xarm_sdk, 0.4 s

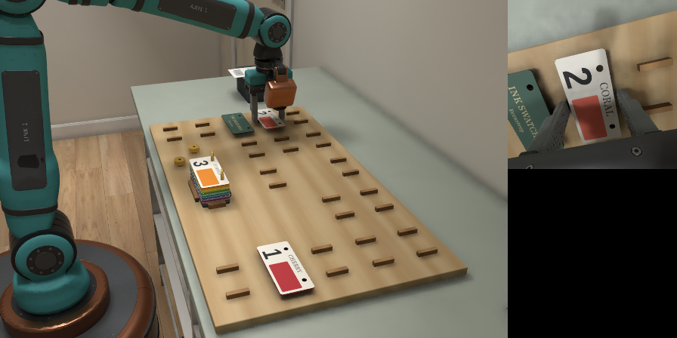R 569 303 38, 0 0 -100, 92 40 0, 62. Camera 665 -916 565, -9 87 -49, 99 11 0
arm.set_servo_cartesian([568.7, 303.1, 37.6, -180.0, 0.0, 113.4])
arm.set_gripper_position(479)

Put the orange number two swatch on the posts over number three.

arm.set_servo_cartesian([568.7, 303.6, 37.1, -180.0, 0.0, 113.4])
arm.set_gripper_position(340)
